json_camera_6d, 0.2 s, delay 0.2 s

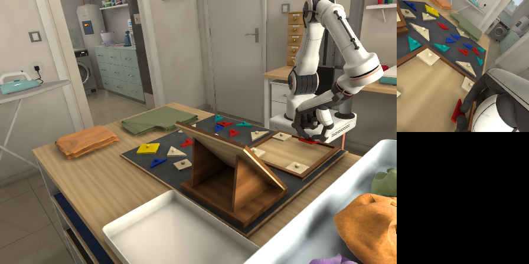R 397 29 1000, 10 91 40, -65 -25 72, 0, tips 24 51 154, 26 80 156, 9 63 94, -14 59 83, -31 58 76. Base. Camera 510, -10 -91 -40
{"arm": {"position": [0.397, 0.029, 1.000], "rotation": [-0.753, 0.334, -0.567, -0.650, -0.246, 0.719], "gripper": 0.000, "thumb": [0.024, 0.051, 0.154], "index": [0.026, 0.080, 0.156], "middle": [0.009, 0.063, 0.094], "ring": [-0.014, 0.059, 0.083], "little": [-0.031, 0.058, 0.076]}, "base": [0.000, 0.000, 0.000]}

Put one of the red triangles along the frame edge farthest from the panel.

{"arm": {"position": [0.397, 0.039, 1.004], "rotation": [-0.752, 0.335, -0.567, -0.651, -0.244, 0.719], "gripper": 0.000, "thumb": [0.025, 0.052, 0.154], "index": [0.027, 0.079, 0.156], "middle": [0.009, 0.063, 0.094], "ring": [-0.015, 0.059, 0.083], "little": [-0.030, 0.058, 0.077]}, "base": [0.000, 0.000, 0.000]}
